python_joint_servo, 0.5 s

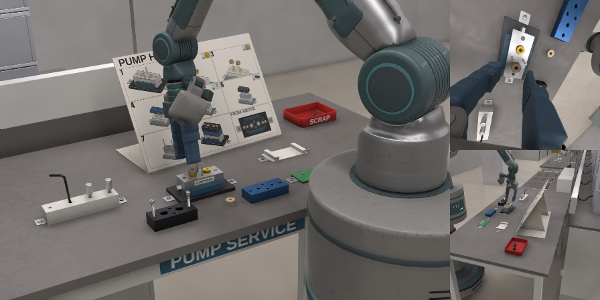R joints -31 43 104 6 45 -75, 444 274 94, -22 -5 -98, -95 -20 22, 42. Torso joints 253. Base. Camera -852 577 675, 88 -26 -39, -29 -95 -3
arm.servo_j([-0.548, 0.747, 1.812, 0.104, 0.792, -1.310])
arm.gripper.move(0.042)
torso.move(0.253)
base.move(0.000, 0.000, 0.000)

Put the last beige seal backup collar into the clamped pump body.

arm.servo_j([-0.544, 0.705, 1.851, 0.102, 0.797, -1.312])
